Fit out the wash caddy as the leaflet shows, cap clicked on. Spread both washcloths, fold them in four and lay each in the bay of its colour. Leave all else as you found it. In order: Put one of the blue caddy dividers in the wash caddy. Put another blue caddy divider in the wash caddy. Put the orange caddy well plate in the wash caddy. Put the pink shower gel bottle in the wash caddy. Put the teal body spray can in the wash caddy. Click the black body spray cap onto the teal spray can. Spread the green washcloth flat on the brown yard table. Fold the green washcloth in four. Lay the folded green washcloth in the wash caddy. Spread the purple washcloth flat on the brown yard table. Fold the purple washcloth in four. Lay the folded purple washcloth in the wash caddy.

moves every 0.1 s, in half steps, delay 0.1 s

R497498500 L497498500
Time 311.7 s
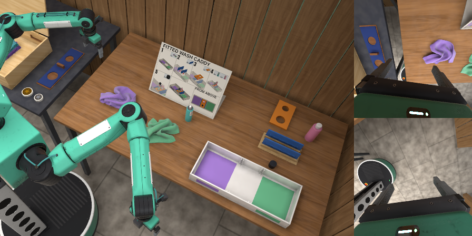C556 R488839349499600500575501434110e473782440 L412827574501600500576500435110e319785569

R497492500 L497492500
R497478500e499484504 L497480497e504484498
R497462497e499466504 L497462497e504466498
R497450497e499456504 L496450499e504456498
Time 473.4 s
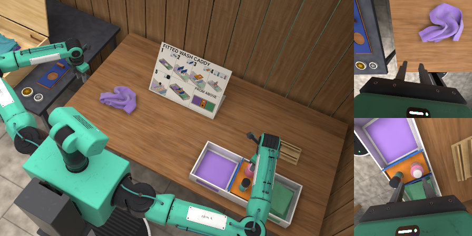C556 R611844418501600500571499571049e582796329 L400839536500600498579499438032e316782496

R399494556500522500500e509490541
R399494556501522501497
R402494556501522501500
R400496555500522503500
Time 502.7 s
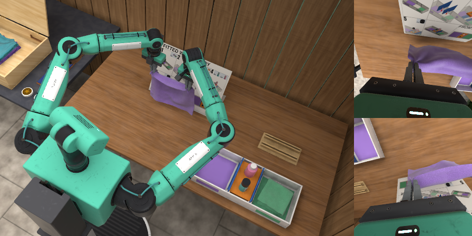C556 R537819509500600498414501550004e561782422 L493819536499600500586501450004e405757504

L499496499
R497498500501498499500
hold
R497498497
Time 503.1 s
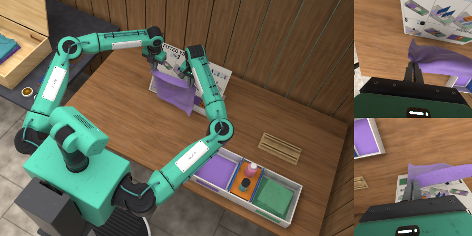C556 R539817511501600499412501547004e560782423 L494817536500600500588500453004e406756503

hold
hold
hold
hold
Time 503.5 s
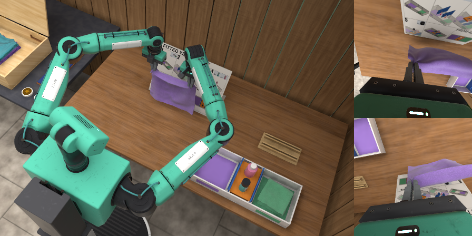C556 R539817511501600499412501547004e561782423 L494817536500600500588500453004e406756503

hold
hold
hold
hold
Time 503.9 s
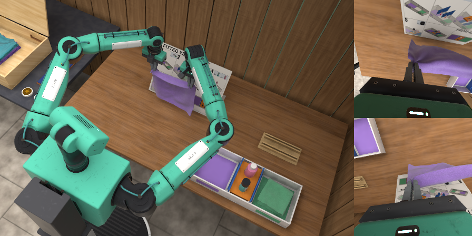C556 R539817511501600499412501547004e561782423 L494817536500600500588500453004e406756503

hold
hold
hold
hold
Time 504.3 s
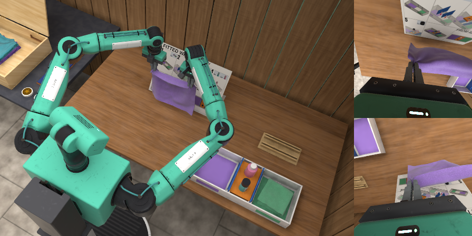C556 R539817511501600499412501547004e561782423 L494817536500600500588500453004e406756504

hold
hold
hold
hold
